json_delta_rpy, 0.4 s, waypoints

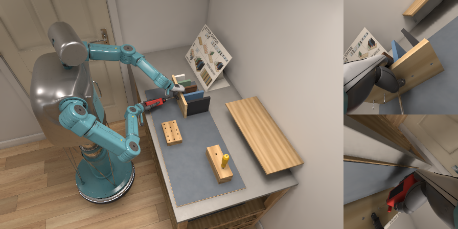R 476 42 69, 99 16 -7, -17 85 -50, 35, tips 6 20 123, 23 68 125, 4 73 126. L 620 27 86, 4 3 -100, -98 -19 -5, 8, tips 13 -44 120, 23 -66 127, 12 -69 128. Base. Camera 302 -980 1219, 16 61 -78, 97 -26 0

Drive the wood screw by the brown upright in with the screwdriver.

{"right": {"position": {"x": 16.9, "y": 1.2, "z": 1.8}, "rotation": {"roll": 1.2, "pitch": 0.2, "yaw": -1.7}, "grip": 0.21, "thumb": {"thumb_x": 11.5, "thumb_y": 35.0, "thumb_z": -10.9}, "index": {"index_x": -2.0, "index_y": -21.2, "index_z": -7.7}, "middle": {"middle_x": -0.2, "middle_y": -15.2, "middle_z": -5.0}}, "left": {"position": {"x": -13.1, "y": -5.7, "z": -19.5}, "rotation": {"roll": -0.2, "pitch": 2.9, "yaw": -0.8}, "grip": 0.00, "thumb": {"thumb_x": 9.3, "thumb_y": -36.3, "thumb_z": -25.6}, "index": {"index_x": -4.4, "index_y": 40.7, "index_z": -21.3}, "middle": {"middle_x": -6.6, "middle_y": 27.8, "middle_z": -12.4}}, "base": {"forward": -0.1, "left": 0.0, "turn_left": 0.0}}
